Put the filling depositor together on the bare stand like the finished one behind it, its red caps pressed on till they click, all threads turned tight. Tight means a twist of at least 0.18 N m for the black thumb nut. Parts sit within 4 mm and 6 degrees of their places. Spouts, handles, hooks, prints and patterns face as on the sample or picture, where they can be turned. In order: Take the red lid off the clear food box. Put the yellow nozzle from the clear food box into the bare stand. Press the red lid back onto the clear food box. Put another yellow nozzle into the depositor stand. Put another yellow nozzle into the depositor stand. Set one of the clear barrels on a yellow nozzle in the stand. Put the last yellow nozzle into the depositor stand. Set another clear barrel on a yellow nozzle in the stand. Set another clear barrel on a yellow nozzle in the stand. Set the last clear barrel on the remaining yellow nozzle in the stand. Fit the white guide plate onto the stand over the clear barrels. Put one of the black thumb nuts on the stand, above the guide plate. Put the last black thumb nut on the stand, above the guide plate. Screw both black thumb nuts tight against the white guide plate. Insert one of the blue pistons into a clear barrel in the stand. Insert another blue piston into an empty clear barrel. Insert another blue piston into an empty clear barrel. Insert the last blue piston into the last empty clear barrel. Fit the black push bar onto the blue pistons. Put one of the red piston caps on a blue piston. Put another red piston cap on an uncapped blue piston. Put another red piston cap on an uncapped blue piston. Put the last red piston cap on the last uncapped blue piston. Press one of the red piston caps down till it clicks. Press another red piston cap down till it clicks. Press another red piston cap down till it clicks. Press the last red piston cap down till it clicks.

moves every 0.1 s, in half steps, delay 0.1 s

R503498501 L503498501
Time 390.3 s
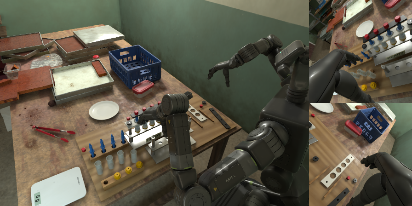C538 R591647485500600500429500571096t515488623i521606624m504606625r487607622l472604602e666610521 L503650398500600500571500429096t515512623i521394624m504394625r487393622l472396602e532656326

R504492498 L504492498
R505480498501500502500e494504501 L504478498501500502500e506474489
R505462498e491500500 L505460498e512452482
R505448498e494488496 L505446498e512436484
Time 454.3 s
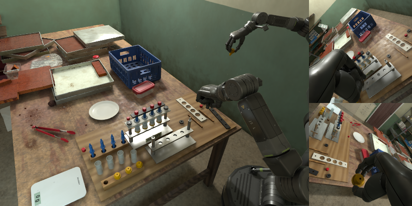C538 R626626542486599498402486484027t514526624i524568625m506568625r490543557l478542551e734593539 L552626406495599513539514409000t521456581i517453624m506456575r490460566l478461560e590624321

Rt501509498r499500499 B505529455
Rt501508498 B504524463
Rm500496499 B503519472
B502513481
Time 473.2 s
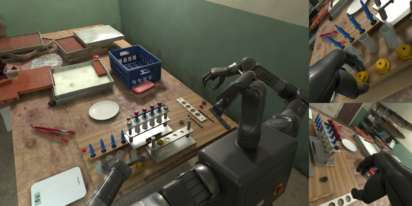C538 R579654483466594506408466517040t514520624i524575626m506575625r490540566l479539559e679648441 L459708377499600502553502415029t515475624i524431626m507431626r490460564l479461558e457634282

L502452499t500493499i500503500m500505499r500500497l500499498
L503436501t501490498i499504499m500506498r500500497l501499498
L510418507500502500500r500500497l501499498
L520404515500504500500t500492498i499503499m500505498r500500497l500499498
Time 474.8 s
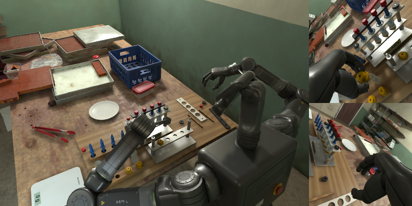C538 R579654483466594506408466517040t514520624i524575626m506575625r490540566l479539559e679647441 L487669399499600502536502407027t516474624i524432625m506432626r490458559l478460554e447661328

L589494568500518500500t500494499i500502500e514458605
L591502567500518500500t500495499m500504499r499500500e525464605
L591508567502518499500t500496499i500501500m500503499r500501502l501500501e534476601
L589514563502518499500t499497499r500501503l501501502e540492596
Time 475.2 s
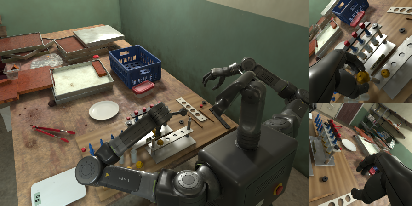C538 R580654483466594506408466517040t514520624i524575626m506575625r490540566l479539559e679647441 L505668413499600502524502403028t516475625i524432625m506432626r490458557l478459552e450652350

L589520563502518499500m500502499r500501503l501501503e547506593
L587526564502518499500r500501503
L585532563502516499500t500493499m500503499
L580546558502516499500t501490498i499503499m500505498r500499499l500500499
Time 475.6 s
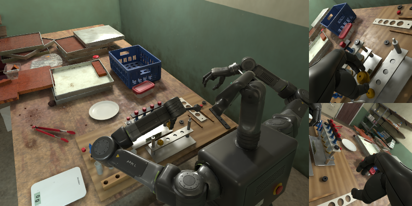C538 R580654483466594506408466517040t514520624i524575626m506575625r490540566l479539559e679647441 L523672426500600502512502401029t515476624i524432625m506432626r490459561l479460555e459651369

L574556553502514499500t501489498i499504499m500506498r500499497l500500498
L555570541501512497500t501491498
L536576528502508499500t500491498r500499497l500499498
L516558512502504499500l500499498
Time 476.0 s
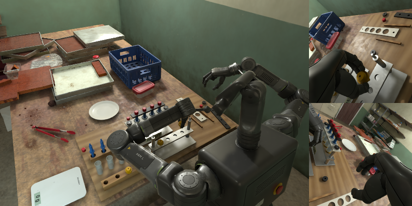C538 R580654483466594506408466517040t514520624i524575626m506575625r490540566l479539559e679647441 L538683438500600502502502400028t515475624i523432625m506432625r490458559l478460554e469658380

hold
L499502498r500499499
L498498496
hold
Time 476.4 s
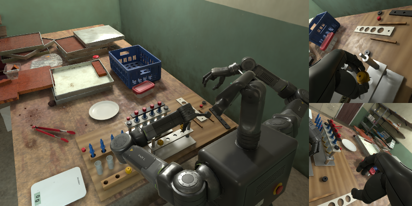C538 R580654483466594506408466517040t514520624i524575626m506575625r490540566l479539559e679647441 L541691440500600503500503400028t515475624i523432625m506432625r490457557l478459552e471663380

Lt500492498
hold
L497504499499500498500
L497512499t500490498
L497524499497500499500e498508495
L499530498r500500499l500499499
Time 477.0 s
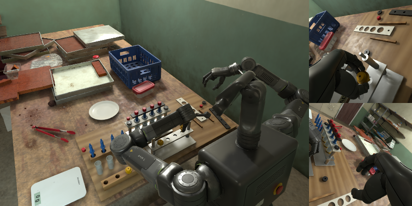C538 R580654483466594506408466517040t514520624i524575626m506575625r490540566l479539559e679647441 L540692440501600502500502400028t515475624i523432625m506433625r490457557l478459552e471664379

L499528498
L498522496
L498512496
hold
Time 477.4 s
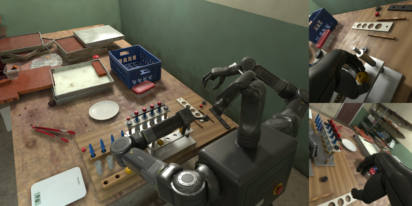C538 R580654483466594506408466517040t514520624i524575626m506575625r490540566l479539559e679647441 L540698440501600501500501400028t515475624i523432625m506432625r490457556l478458551e470666378

L499498498
Lt499491498
hold
Lt500495499i500502500m500503499
Lt500499500i500501500m500501500
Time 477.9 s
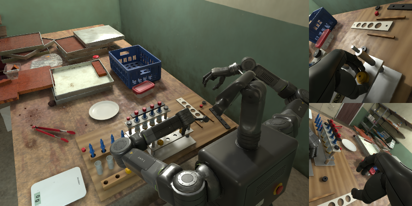C538 R580654483466594506408466517040t514520624i524575626m506575625r490540566l479539559e679647441 L540698440501600501500501400028t515475624i523432625m506432625r490457556l478458551e470666378

Lt500501500i500499500m500499500
Lt500502500i500498500m500499500
Lt500502500i500498500m500498500
Lt500503500i500497500m500497500
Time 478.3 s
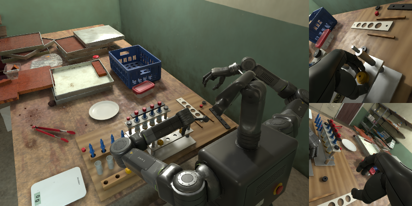C538 R580654483466594506408466517040t514520624i524575626m506575625r490540566l479539559e679647441 L540698440501600501500501400031t515477624i523430625m506431626r490457556l478458551e470666378

Lt500505500i500496500m500494500r500502502l501501502
Lt500505500m500496500r500501504l500501503
Lt500502500i500498500r500503505l500501503
Lr500501506l501502505
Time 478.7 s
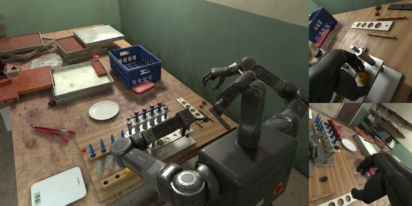C538 R580654483466594506408466517040t514520624i524575626m506575625r490540566l479539559e679647441 L540698440501600501500501400040t515481624i523427625m506426626r490458558l478459552e470666378

L499486498t500501500i500498500m500498500l501501503
L498458496r500499503l500500503
L494428492500498500500r500500502l500500502
L479408481500496500500r500500502
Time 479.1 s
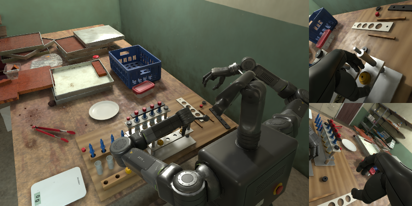C538 R580654483466594506408466517040t514520624i524575626m506575625r490540566l479539559e679647441 L540695440501600501500501400043t515482624i524425626m506424626r490459564l478460557e470665378

L462408469499492498500e474446490
L442418453497486499500l500500501
L428438442496484502500
L419452435496482502500
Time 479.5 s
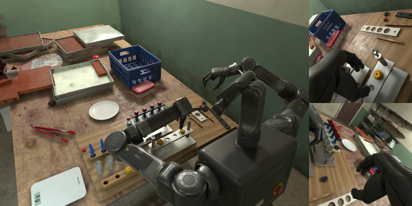C538 R580654483466594506408466517040t514520624i524575626m506575625r490540566l479539559e679647441 L533679434502600501505500400043t515482624i524424626m506424626r490459566l478460558e466655376

L415468432496480500500l501501501
L413480431496480500500
L412490430496480500500
L411500428496480500500e455496398
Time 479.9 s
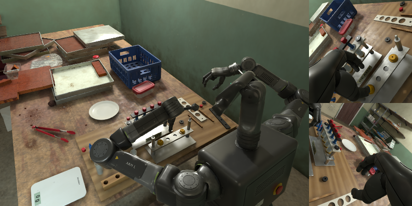C538 R580654483466594506408466517040t514520624i524575626m506575625r490540566l479539559e679647441 L517671421502600499519498402043t515482624i524424626m506424626r490459566l479461560e456652363

L411506428496478500500
L412514430496480500500
L414522433498480501500
L414532433497480499500
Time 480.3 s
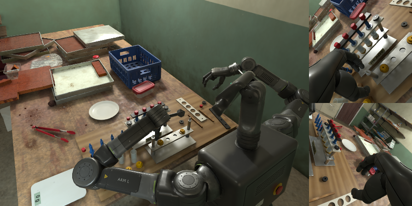C538 R580654483466594506408466517040t514520624i524575626m506575625r490540566l479539559e679647441 L499672407502600496532496405043t515482624i524424626m506424626r490459566l479461560e447652341

L418540433496480500500
L422548436496482500500
L428560442498484501500
L436572449498486501500
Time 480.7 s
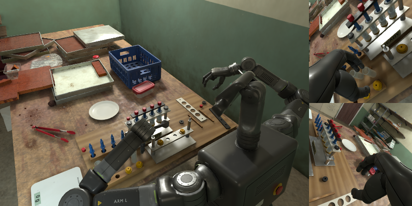C538 R579654483466594506408466517040t514520624i524575626m506575625r490540566l479539559e679647441 L483680395503600494545493411043t515482624i524424626m506424626r490459566l479461560e446653314

L449584459497488499500
L466592471
L481582482500496500500
L494546492
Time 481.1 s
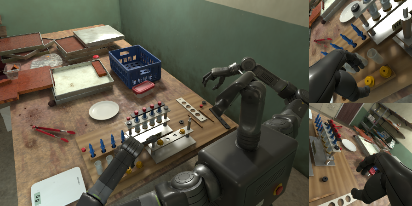C538 R579654483466594506408466517040t514520624i524575626m506575625r490540566l479539559e679647441 L472697386504600493552492415043t515482624i524424626m506424626r490459566l479461560e450651296

L499514498
hold
hold
L499512498
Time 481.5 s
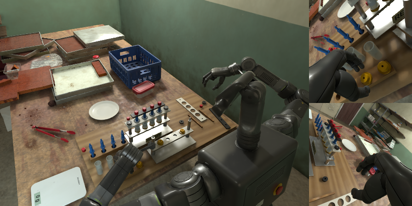C538 R579654483466594506408466517040t514520624i524575626m506575625r490540566l479539559e679647441 L471703385504600494552492415043t515482624i524424626m506424626r490459566l479461560e451651294

L499526498500498500500t500497500i500503500m500504500
L498528496t500495500i500505500m500506500
L499516498i500505500m500506500
Lt500496500i500505500m500505500
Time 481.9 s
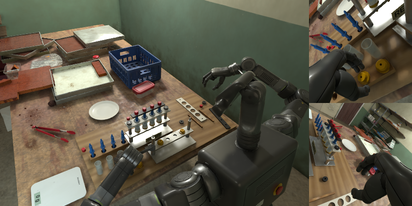C538 R579654483466594506408466517040t514520624i524575626m506575625r490540566l479539559e679647441 L471707385504600493553492416038t515480624i524427626m506427626r490459566l479461560e451653294

Lt500496500i500504500m500501500
Lt500498500i500502500m500503499
Lt501487497i499507498m500508497r500500498l500499498
Lt502476492i499512496m500513495r500500497l500500497
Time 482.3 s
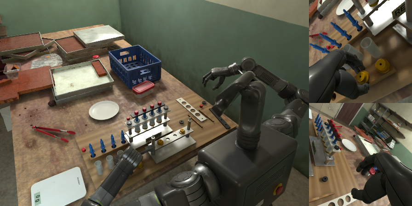C538 R579654483466594506408466517040t514520624i524575626m506575625r490540566l479539559e679647441 L471708385504600494553492416031t515476624i524430626m506430626r490459566l479461560e451653294

L501496497t502479494i499511497m500511496l501500497
L501494497t502481495i499511498m500511497r500500497l501500497
L502486499r500500497
L502470499t503484496l500500498
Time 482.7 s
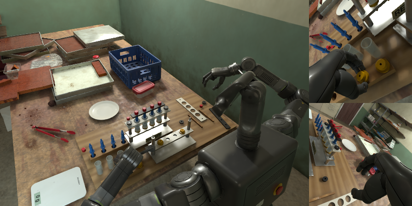C538 R579654483466594506408466517040t514520624i524575626m506575625r490540566l479539559e679647441 L471707385504600493553492416026t514473624i524432625m507432625r490460562l479461556e451652294

L502450499t503488497i499508498m499508497r500500497l500500498
L502434499t502492498i499505498m499506498l500500498
L506418504500502500500t501494499i499504499m500504499r499499497l500499498e494482516
L516402512500506500500t500496499i499503499m500502499
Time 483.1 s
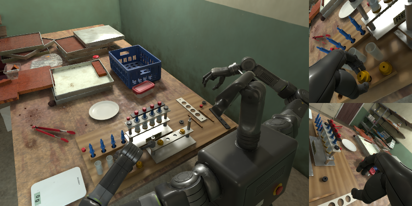C538 R579654483466594506408466517040t514520624i524575626m506575625r490540566l479539559e679647441 L471699385504600494553492416026t516474624i524432625m506433625r491460559l479461554e451651294

L530396524500508500500t500496499l500499499
L546402534500512500500t500496499i499502499m500501499r500499500l500499500
L558416547500516500500t500494499i499503500m500502500r500499501
L568430555500520500500t501489498i499505499m500504499r500499500
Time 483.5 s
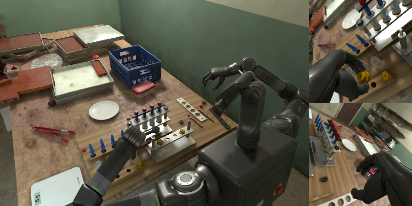C538 R579654483466594506408466517040t514520624i524575626m506575625r490540566l479539559e679648441 L476680390504600494549493413028t515475624i524432625m506433625r490459557l478459552e447650305

L578446562500522500500t501484496i499508498m500507498r500499499
L584460566500522500500t501487497i499507498m500506498l500499499
L588476570500522500500t501490498i500506499m500505499e516490635
L588488570500524500500t500492498i500505499m500504499r500499499
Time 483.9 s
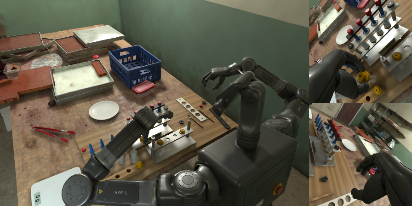C538 R579654483466594506408466517040t514520624i524575626m506575625r490540566l479539559e679648441 L491669402503600493536492407026t515474624i523432625m506433625r490458557l478459552e446650333

L587500569500524500500t500493498i500504499m500503499l500500499
L587510569502524499500t500495499i499503499
L585522569502524499500t500496499m500502499l501501500
L584532566502522499500t500494499r500501501l501501501
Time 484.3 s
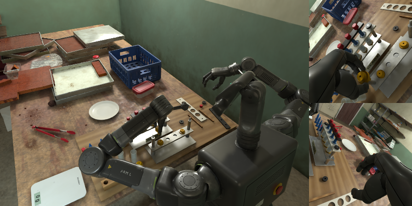C538 R580654483466594506408466517040t514520624i524575626m506575625r490540566l479539559e679647441 L509669416501600492520492402027t515475624i524432625m506433625r490457556l478458551e452649356

L578546562502522499500t501492498i499504499m500503499
L571560556502520499500t501489498i499505499m500504499r499500500
L557574545502516499500m500505499l500499499
L539584529502510499500t501488497i499506498m500505498r500499499
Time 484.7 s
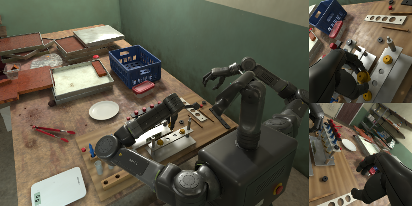C538 R580654483466594506408466517040t514520624i524575626m506575625r490540566l479539559e679647441 L524677430500600492505492400027t515475624i523432625m506433625r490458557l478459552e461655371

L519570513502506499500t501490497e511536500
L505536502t501492498i500505499m500504499r500500499
L499508498t501491498
Lt501486497i499507499m500506498
